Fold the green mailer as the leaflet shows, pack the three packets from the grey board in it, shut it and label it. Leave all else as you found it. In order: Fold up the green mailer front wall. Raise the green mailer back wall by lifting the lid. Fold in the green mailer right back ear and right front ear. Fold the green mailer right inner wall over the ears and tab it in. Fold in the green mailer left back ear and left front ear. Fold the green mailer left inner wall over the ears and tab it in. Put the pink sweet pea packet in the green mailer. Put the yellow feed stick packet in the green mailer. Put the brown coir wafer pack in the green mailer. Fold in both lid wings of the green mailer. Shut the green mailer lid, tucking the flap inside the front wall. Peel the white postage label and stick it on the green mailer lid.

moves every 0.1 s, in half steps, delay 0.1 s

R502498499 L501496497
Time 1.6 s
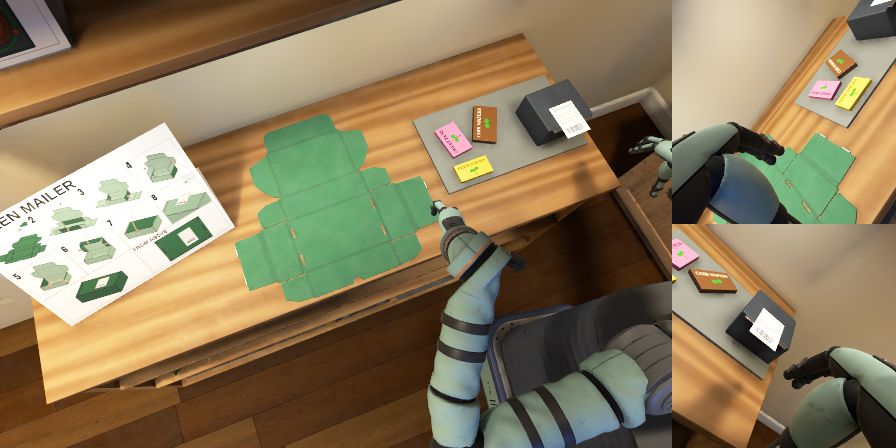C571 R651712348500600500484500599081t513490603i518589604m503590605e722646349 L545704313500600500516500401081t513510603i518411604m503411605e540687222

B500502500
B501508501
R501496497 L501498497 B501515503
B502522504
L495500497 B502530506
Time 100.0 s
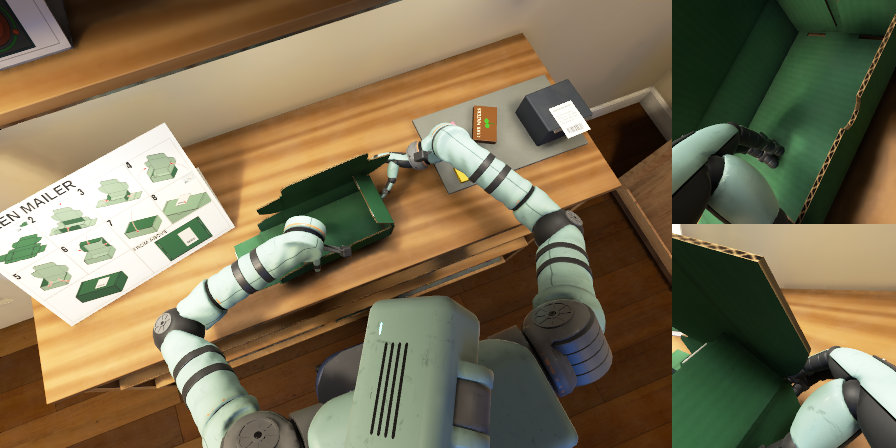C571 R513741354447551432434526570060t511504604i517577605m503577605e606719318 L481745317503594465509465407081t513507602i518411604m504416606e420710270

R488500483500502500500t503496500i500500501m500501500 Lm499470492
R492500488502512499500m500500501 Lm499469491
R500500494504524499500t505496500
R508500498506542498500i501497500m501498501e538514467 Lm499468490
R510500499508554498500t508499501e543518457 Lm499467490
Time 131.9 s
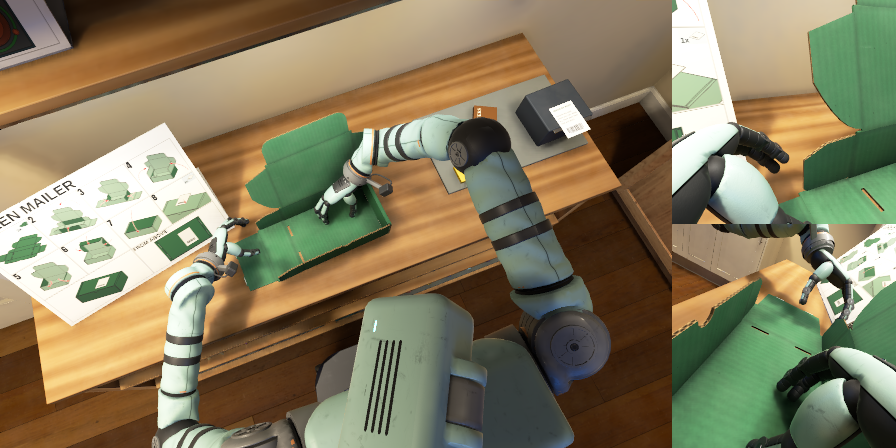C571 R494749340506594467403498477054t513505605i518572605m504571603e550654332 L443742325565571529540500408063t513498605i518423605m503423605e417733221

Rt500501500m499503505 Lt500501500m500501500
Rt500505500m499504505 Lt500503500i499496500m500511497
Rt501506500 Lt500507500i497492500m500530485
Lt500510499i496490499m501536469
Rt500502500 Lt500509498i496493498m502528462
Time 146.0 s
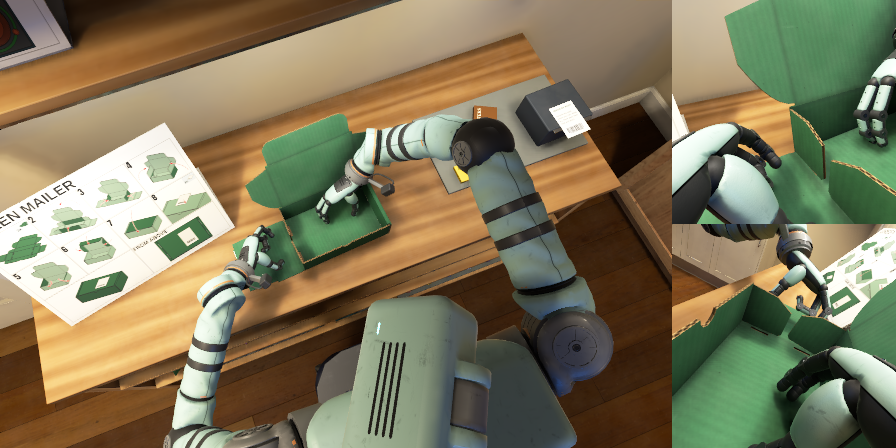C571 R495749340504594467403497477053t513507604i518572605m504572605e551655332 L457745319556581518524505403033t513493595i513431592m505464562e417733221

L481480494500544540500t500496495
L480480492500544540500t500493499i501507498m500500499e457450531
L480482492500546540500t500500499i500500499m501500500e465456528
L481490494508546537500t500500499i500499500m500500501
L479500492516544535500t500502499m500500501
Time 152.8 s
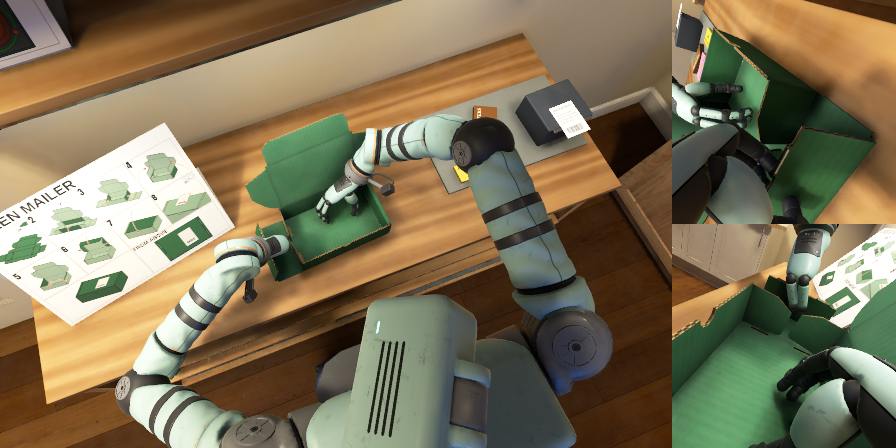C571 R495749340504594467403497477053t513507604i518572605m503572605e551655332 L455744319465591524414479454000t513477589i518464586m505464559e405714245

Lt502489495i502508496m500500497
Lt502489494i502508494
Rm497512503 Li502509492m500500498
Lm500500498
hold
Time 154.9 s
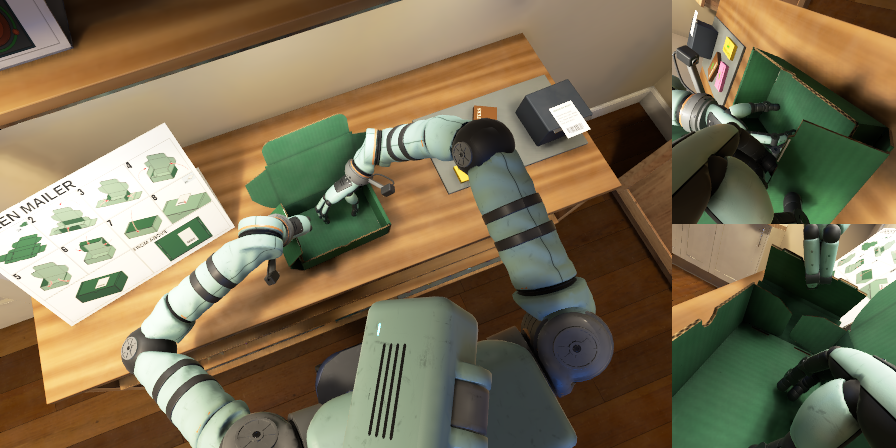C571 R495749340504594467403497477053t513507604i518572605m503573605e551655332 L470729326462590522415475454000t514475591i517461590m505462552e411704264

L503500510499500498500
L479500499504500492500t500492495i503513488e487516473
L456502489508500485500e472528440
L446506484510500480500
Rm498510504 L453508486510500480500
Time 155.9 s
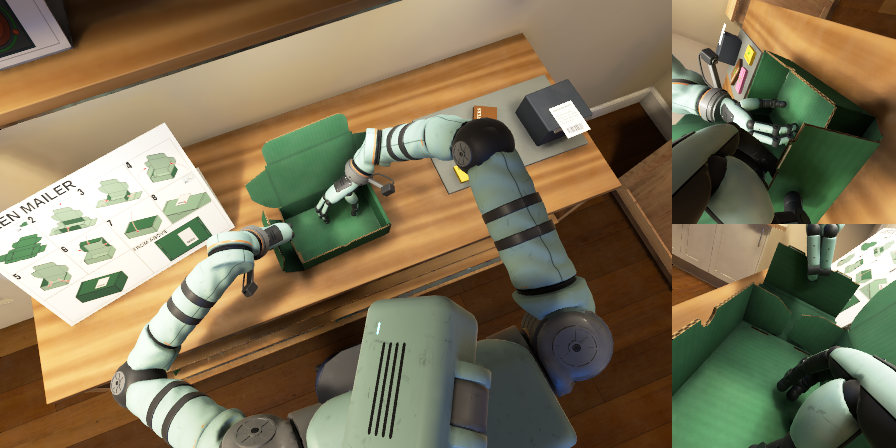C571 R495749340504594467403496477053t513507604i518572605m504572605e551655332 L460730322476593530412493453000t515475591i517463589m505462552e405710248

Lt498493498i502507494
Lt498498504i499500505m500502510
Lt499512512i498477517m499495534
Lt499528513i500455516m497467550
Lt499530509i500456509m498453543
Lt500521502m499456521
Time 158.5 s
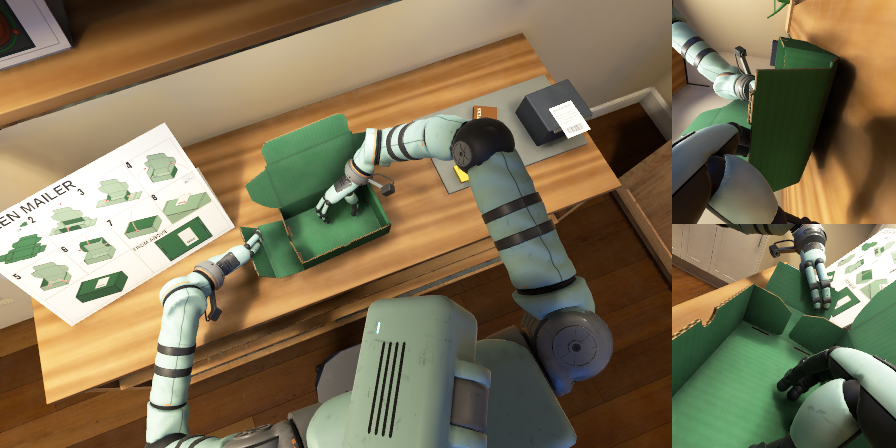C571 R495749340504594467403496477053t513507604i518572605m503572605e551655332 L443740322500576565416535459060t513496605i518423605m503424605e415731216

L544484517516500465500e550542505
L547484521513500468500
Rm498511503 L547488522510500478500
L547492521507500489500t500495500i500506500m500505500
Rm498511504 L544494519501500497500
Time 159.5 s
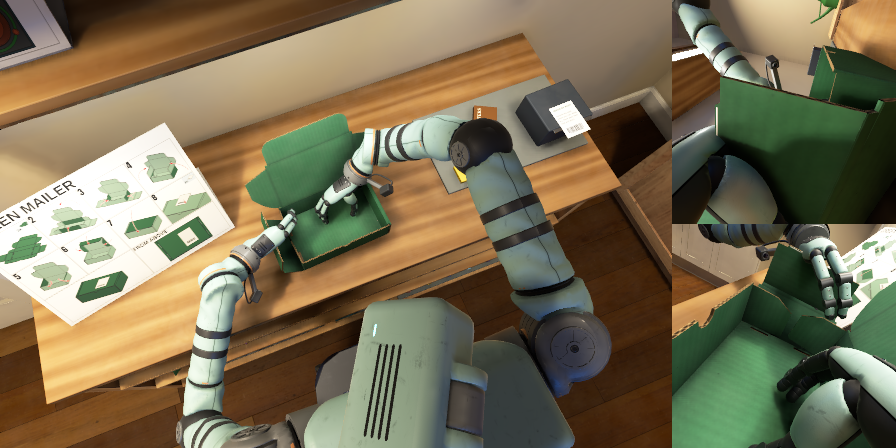C571 R494748340505594467403497477052t513507604i518572605m503570605e551655332 L464736331507575566421544458058t507506603i518439605m503432605e425739229

Rm498514503 L527538512497502524500t507453494e523512512
L518544509502504518500m500505499e523516499
Rm498515503 L515544508506506511500i499502499m500501500
Rm498518503 L513536508510506505500t509463497i500495501m500497500
Rm497520504 Lt509457494i500502499m500499500
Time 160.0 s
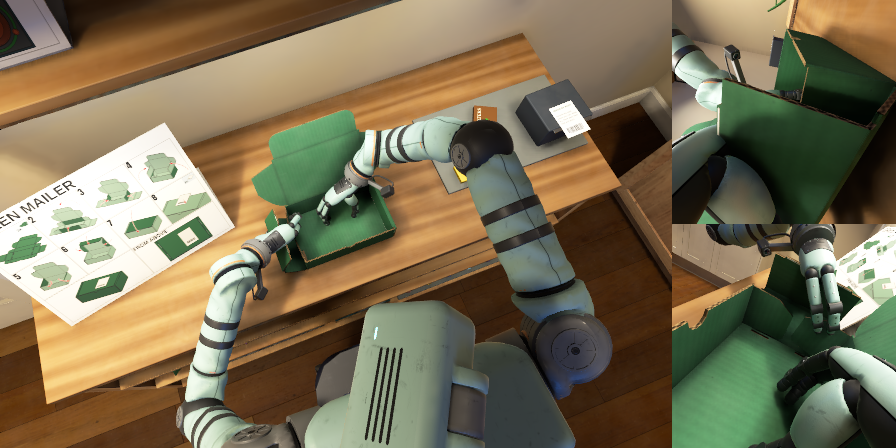C571 R495749339505594467403497477050t513507604i518572605m504566604e551655332 L464741331495580560415529455048t505502603i517445603m504437604e426738233

Rm496521503 L513518506512504498500t509457494m500501500
Rm496521503
Rm496520503 L509516508i499509498
Rm495518503
L502518508
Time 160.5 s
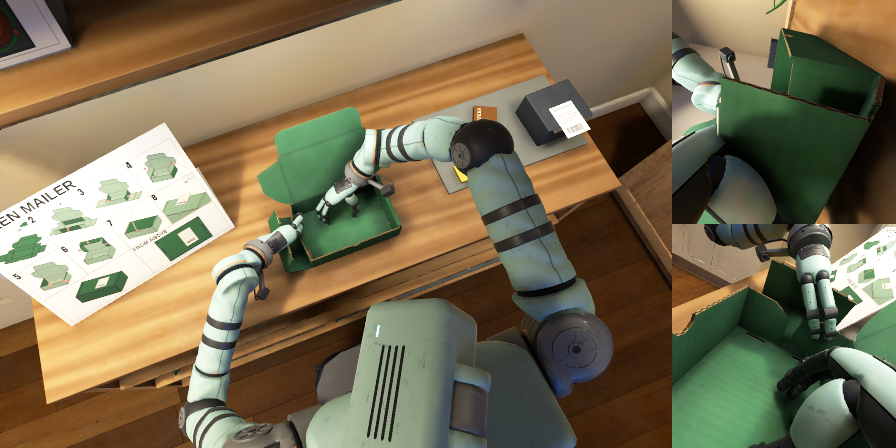C571 R495749339505594467403497477056t513507604i518572605m504578605e551655332 L465742331496579561415530456051t508501604i518441604m504434604e426739232

Rm495512502 L501518510
Rm495507502 L501518510
Rm495502503 L503520510
Rm495500503 L501522510
Rm495498503 L503524510
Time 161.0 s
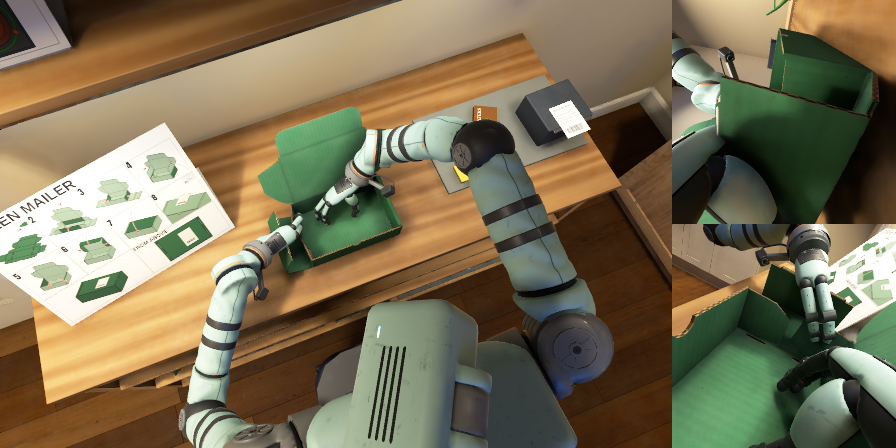C571 R495749339504594467403496477058t512506604i518572605m504582605e551655332 L464743331497579562415530457052t509501604i518440605m504432605e426739231

Rm495496503 L503526510
Rm495495503 L506524511
Rm496494503 L508526510
Rm496493503 L508528510
Rm496492503 L510528511
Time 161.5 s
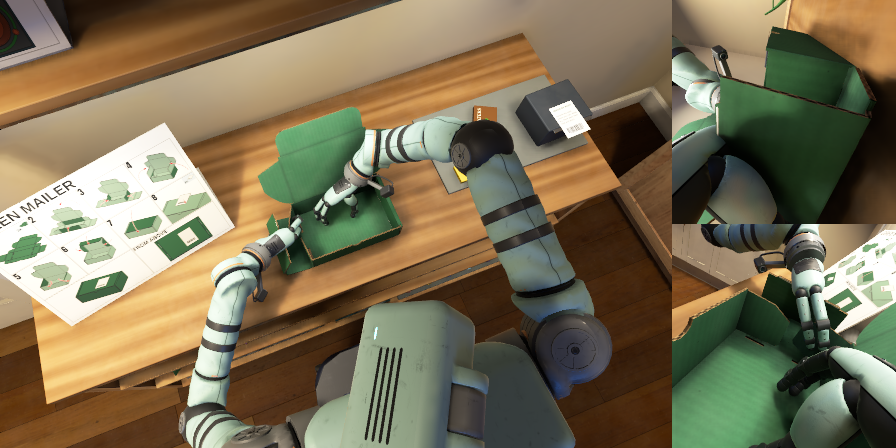C571 R494748339504594467403496477055t512506604i518572605m503577605e551655333 L463747331497578562415530457050t510500604i517444604m504432605e427740230

Rm496493503 L512524511
L509522510i500504499
Rm498494502
L508518510
Li500499500
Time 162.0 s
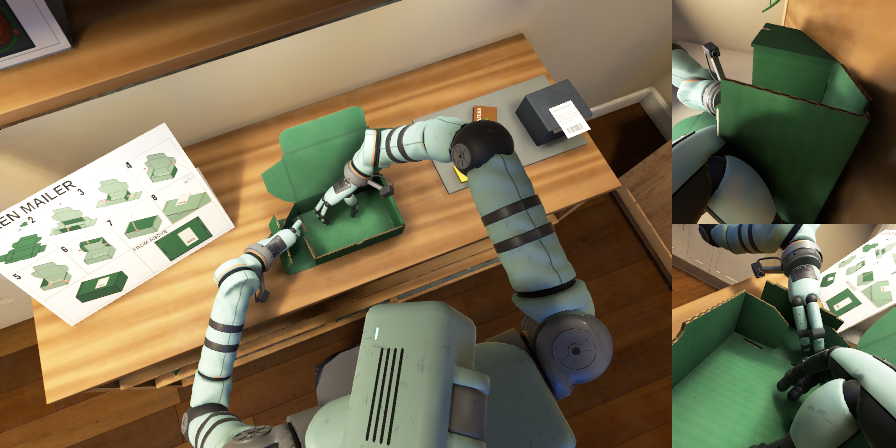C571 R494748339504594467403496477053t512506604i518572605m502573605e551655332 L463748331495579561415529456043t506498604i517451602m504434605e428740230

hold
hold
Rm499495502
hold
hold
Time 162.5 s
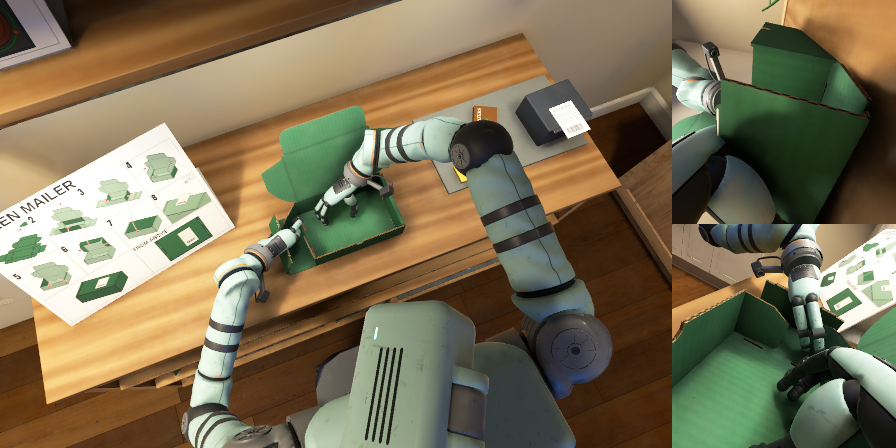C571 R494749339505594467403497477053t512506604i518572605m503572605e551655332 L463748331495579561415529456042t506497604i517450602m504434605e428740230

R510524499m499496503e494512500
R510516499e499510503
R513508500
R520502502498502492500m499501503e507496502 Lt510457487i500511496m500513497
R526498502498504494500m499507503e527494506 L508510506t511462486i500513495m500514497
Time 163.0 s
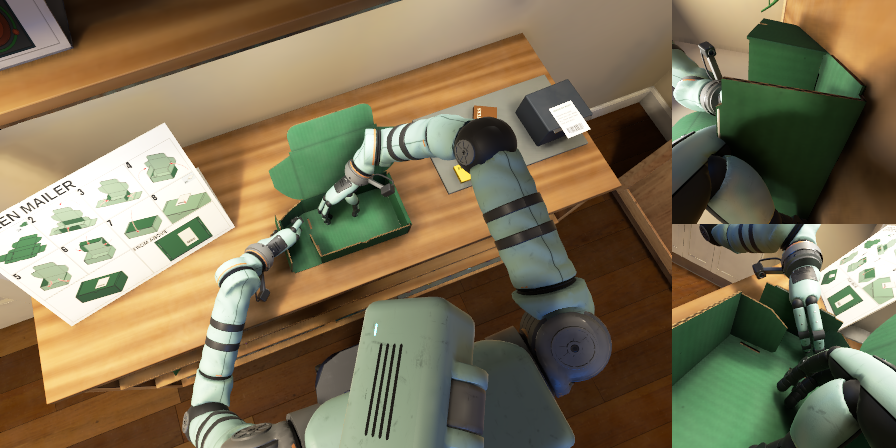C571 R496748340507594466403499478047t512506604i518572605m502561605e554654333 L464750332496578562415530457019t507477603i517452602m504440603e428741229

R537498503499506496500m500512503e539498510 Lt509470487i500513495m500514497
R541502503499506498500m500512502e541502510 Lt506475489i500511497m500509499
R532510502499506498500m501510501e532510508 Lt504481492i499508498
R521518501e517518507 Lt503485494i499507498m500500501
R513524500m500501500e506524506 L497504497t502494498i499500500m500494502
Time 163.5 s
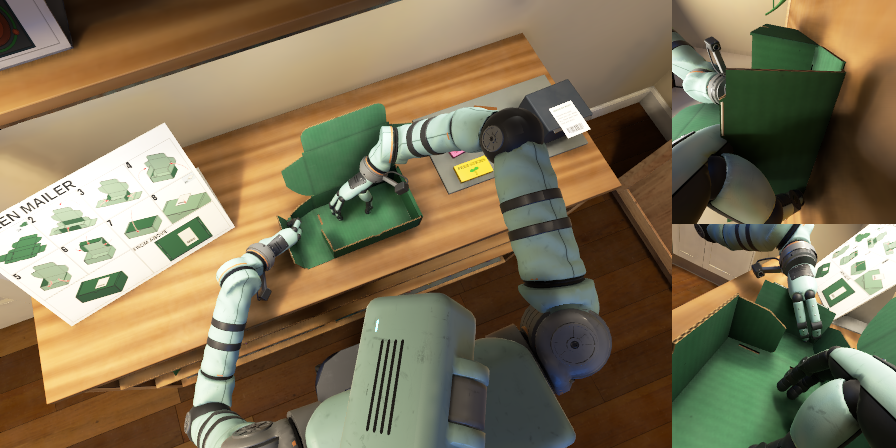C571 R503748342505594466401499483056t513507604i518572605m504578606e563654336 L464750333497577564415532458000t512467602i517456602m504454601e429741229

R508528498m499498500e502526506 L493500498t501511502i500485503m500484503
R507528496m498496501 L491496497t500524503i500478503m500480503
Rm498495502 L488492495t500526502i500475502m500482502
Rm497494502 L486492496t500522501i500481500m500483501
Rm497493502 L489490497t502508501i500502500m499494502
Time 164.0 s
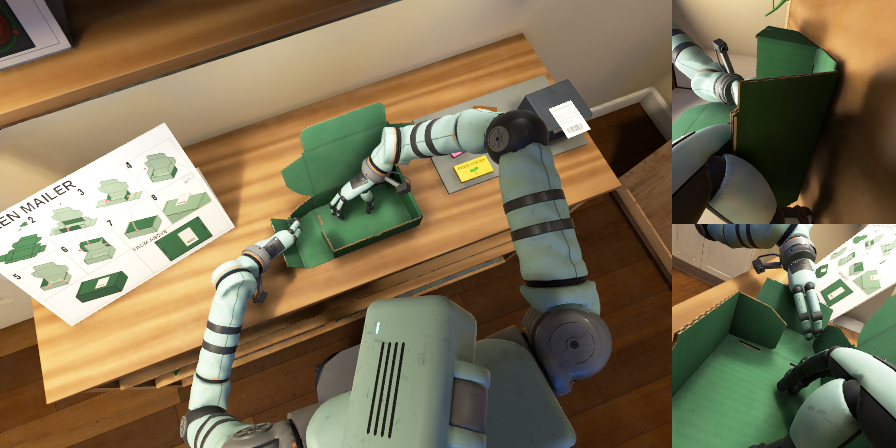C571 R503749342504594466401498483056t513506604i518572605m506578604e565656336 L461748331497577564415532458046t511490604i518429605m504434604e426740227

Rm497492503 L491484497497504505500t502508500i500502500m499492501
Rm497491503 L492474494496506508500t502506500i500500501m499490501e480486511
Rm497490503 L493464492493506511500t500507500i500490500m500490500
Rt500502501m496489503 L495454491490508514500m500495500
Rm496489503 L499440492485508513500t499502500
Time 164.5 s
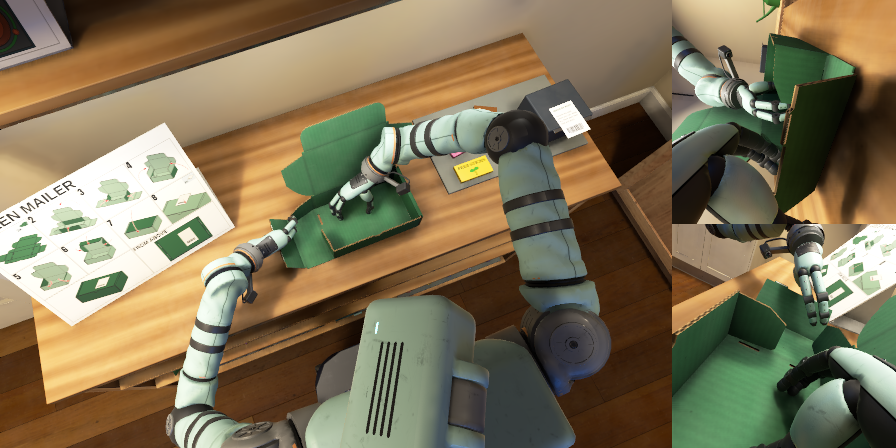C571 R503749342503594466402497483057t513505604i518572605m505576604e565656336 L459740329494579560410522461061t513498604i518425605m503423606e419734231

Rm496488503 L501432491478506511500
Rt500503500m496488502 L506428492473504509500
Rt500503500m496487502 L506426492473502509500e460424564
Rm496487502 L504440494479502507500
Rt500502500m496486502 L503456497485502505500
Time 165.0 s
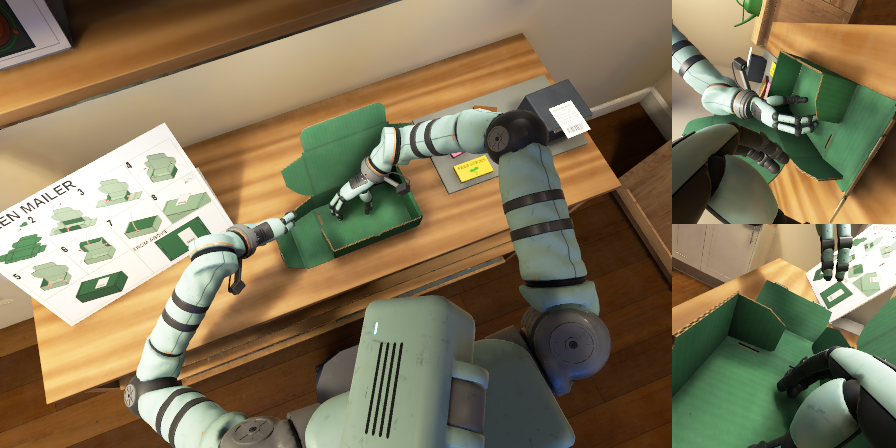C571 R503749342503594466402496483054t513507605i518572605m504575605e565656336 L459722325488590543408506461062t513498604i518424605m503423606e407715246

L502476499
Rt500501500m496485501
Rt500499500
Rm496485501
Rm496484501
hold
Rm497484500 L503500503498500501500
hold
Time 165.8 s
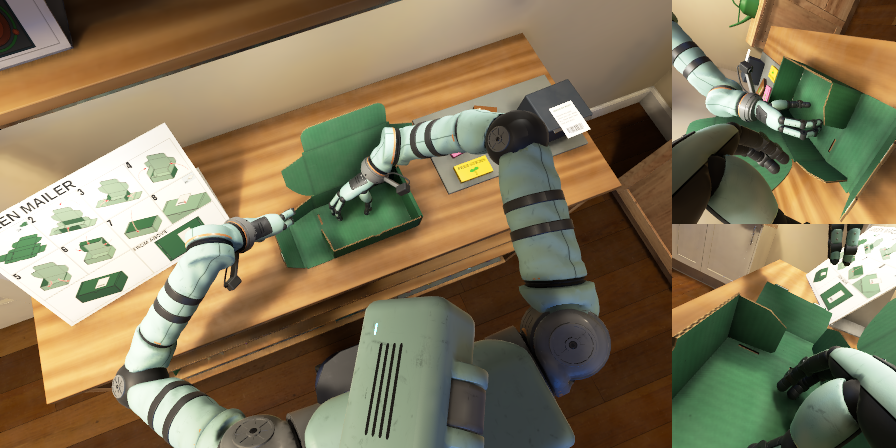C571 R502748341502594466402496482053t513507605i518572605m503574605e565657336 L459719325487591539408504462062t513498604i518424605m503423606e405711249

R515526499503500491500m497483500 Lt500494500i500505500m500505500
R514526498512500492500e503504501
R514526498523500494500e509498501 Li500505500m500505500
R516526497530500496500m498483500e512488498 Lt500496500m500501499
R516526497532500496500t499499500 Lt501486499i500509500m500504499
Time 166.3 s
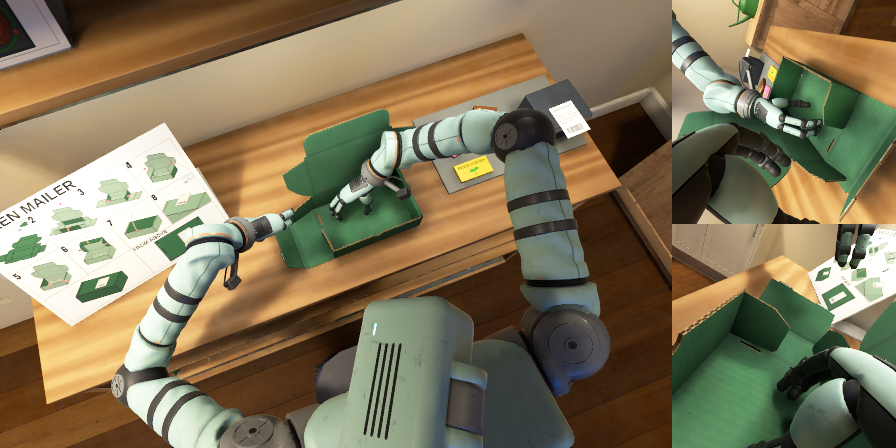C571 R502749341501598478402496481053t513507605i518572605m503573605e570654336 L459719325487591539408504462052t513493604i518429605m503428606e405711249

R514526498533500498500t499498499 Lt500497500i500503500m500501500
R512524498529502499500 Lt500502500i500499500m500501500
R512524498525502500500 Li500496500
R512516498517500501500t497497500m500494500
R511502501508500499500m501500500 L503498501
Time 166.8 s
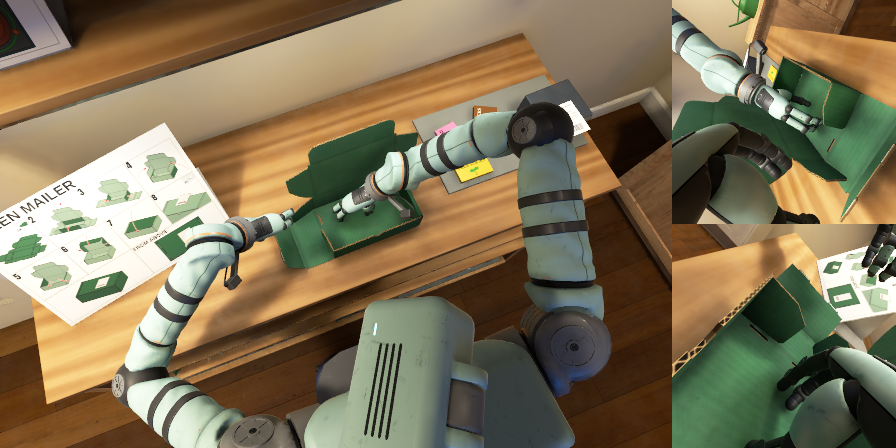C571 R503749341498600506402499481044t515510604i518573605m501559605e573650336 L459719325487591539408504462048t513490604i518430605m503429605e405711249

R507488502t496494501m501508501 L503498501497494497500
R507472502502500499500m502512500 L501498502494484494500
R517468501t500500501m502511500 L500498500489472491500
R535482505 L498498501482460485500
R546496512t502502500 L497500503477454482500
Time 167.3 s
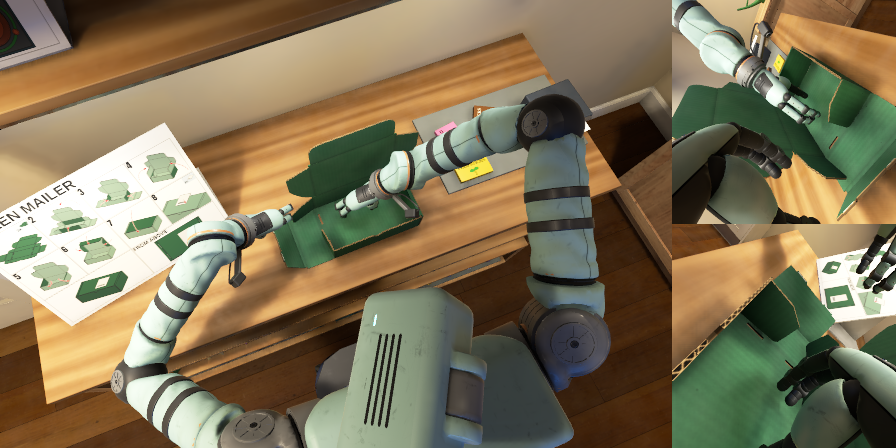C571 R508744342498600509402500481053t511506605i518572605m503571605e577645334 L459719326488595528418506443049t513491604i518430605m503429605e405709249

R540506514 L496502508477452482500e501490515
R526516510 L494502508477452482500
R512524505 L494502506477450482500
R502526499497500499500 L494504506481450481500
R501526496 L499508509486452477500e508508506
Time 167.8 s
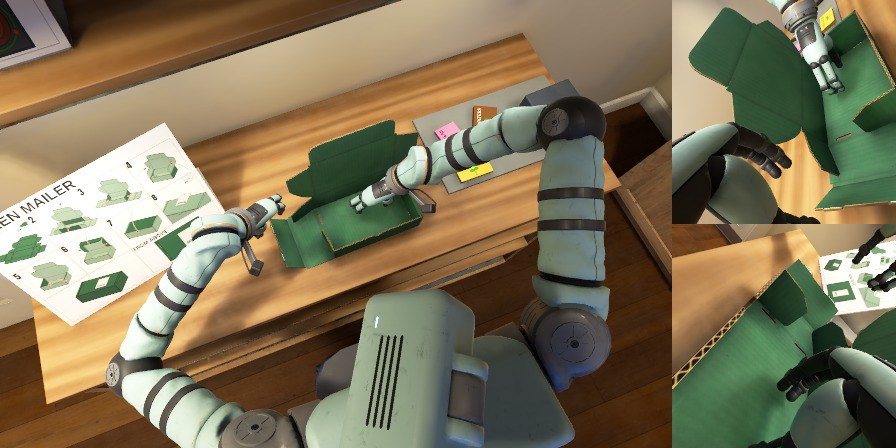C571 R514749345498600508402500481052t513507605i518572605m504572605e582649335 L458720327497600505450503413049t513491604i518430605m503429605e404705252

R503522497495500497500 L502512514491452473500e513522502
R503522501486500496500 L505518522495450470500e514530498
R503522503477500495500i502502501 L506520525499452471500e515534495
R503522503470500493500m500501500 L506520523499452471500e517536494
R503522503466500492500 L507520521499452471500
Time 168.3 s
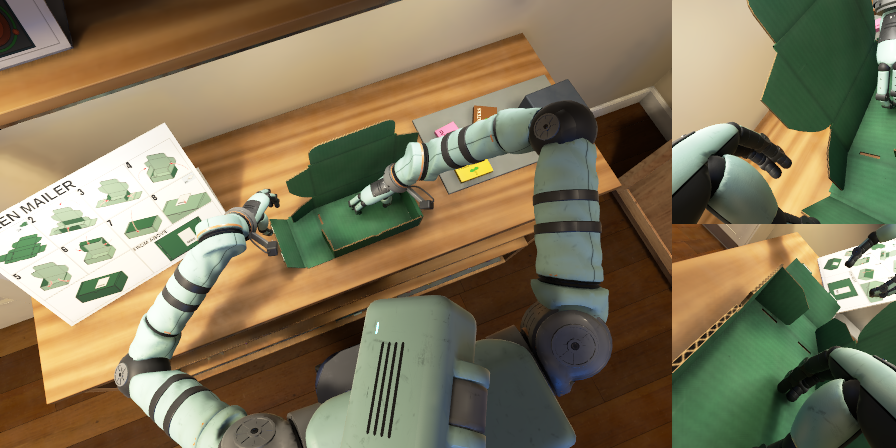C571 R513749345501600495402500481053t512506604i517571605m504572604e578651336 L459725332523597503496504400049t513491604i518430605m503429605e408712252

R503522501464500493500t502501500 L507520521499452471500
R504522501467500494500m500501503e485550511 L506516519500458475500
R506522498473500494500t503503501e495550510 L507512515501468483500
R507522496482500495500i499499500m499503504e494540508 L505506509499480490500
R506522494490500495500t502504501e495526504
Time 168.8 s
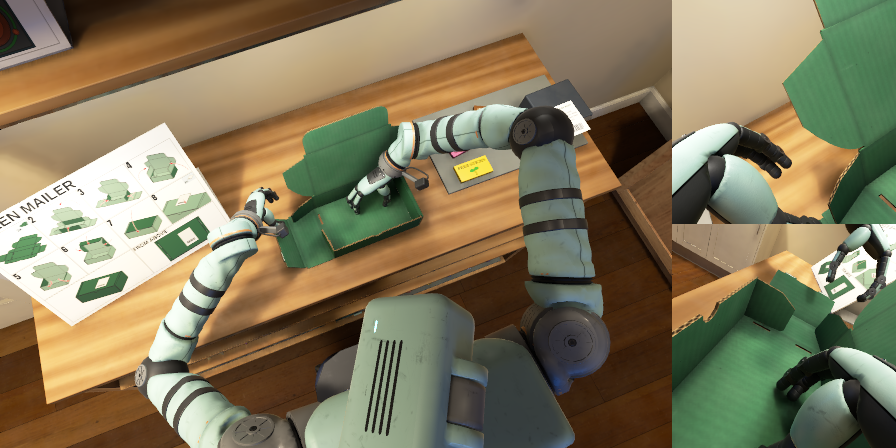C571 R513749346505595469402499481054t512505604i518573606m504571603e575657338 L461729337541590515534500406049t513491604i518430605m503429605e413720251

Rm499504504e495522504
Rt502504500m498504505 L502498499
hold
Rm498505505
Rt500501500
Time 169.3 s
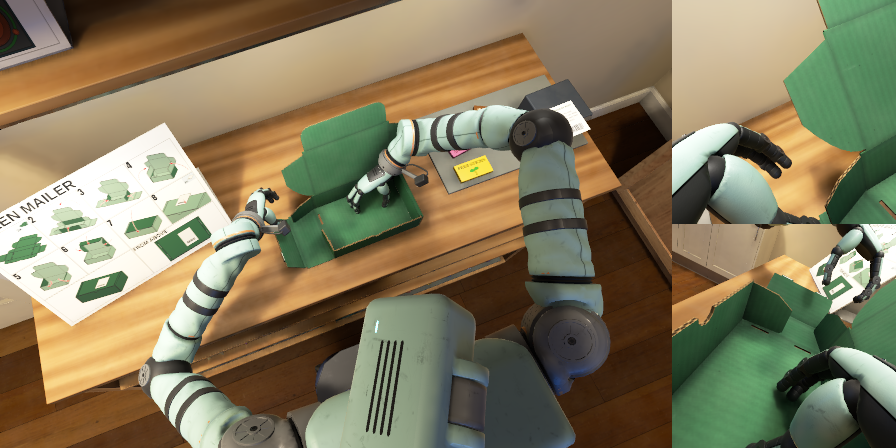C571 R513749346504594466402498481050t514508605i517572606m504570603e576658338 L461730337542590516536500407049t513491604i518430605m503429605e413720251

R508522491498498494500t499499500 L503496501
Rt498498500m498507506
L503498501
Rm498508505
hold
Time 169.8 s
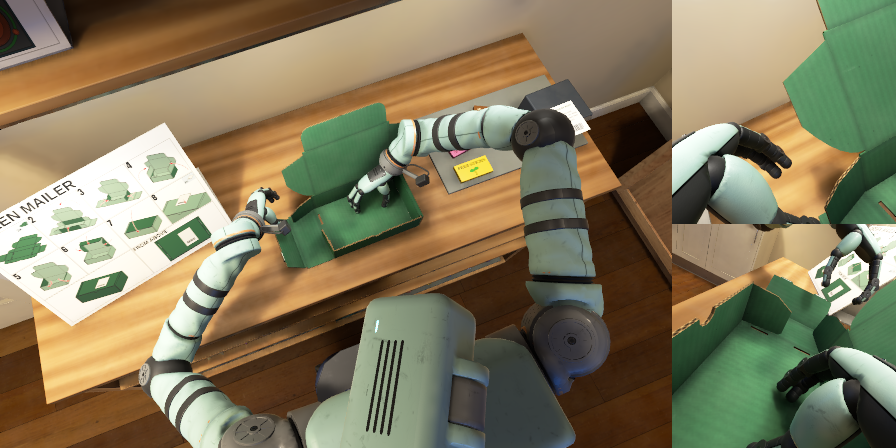C571 R513748346503594467402497481051t513507605i517572606m504570605e577658338 L461730337542590516536500407049t513491604i518430605m503429605e413720251

R506526492m498509504 L503500501
L511514503
Rm498510504 L520532504500498500500
L529548505
L536556501
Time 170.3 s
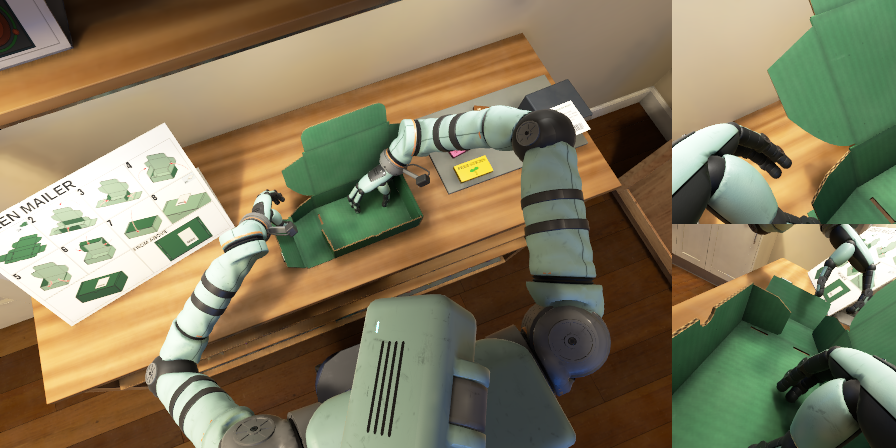C571 R513748346503594467402496481052t513507605i517572606m504570605e577659338 L465736338541590516536500407049t513491604i518430605m503429605e416724251

Rm498511504 L534542489
L531522477
Rm497512503 L536508467
L543498463
L551492475
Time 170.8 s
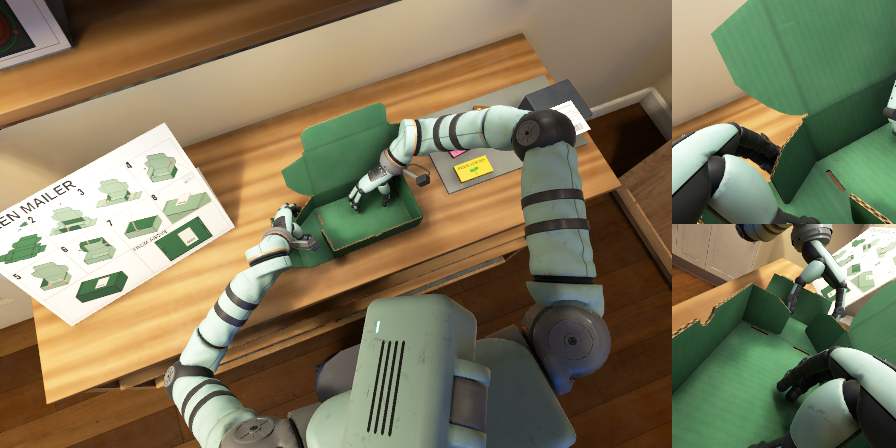C571 R513748346503594467402496481052t513507605i517572606m504571605e577659338 L476742331541590516537500407049t513491604i518429605m503429605e422730248

Rm497512503 L558492492t500502500i500499500m500499500
L557496507499500503500i500498500
Rm498512503 L552498517499500504500
Rm498513503 L544500519499502504500t500502500
L535500518499502503500
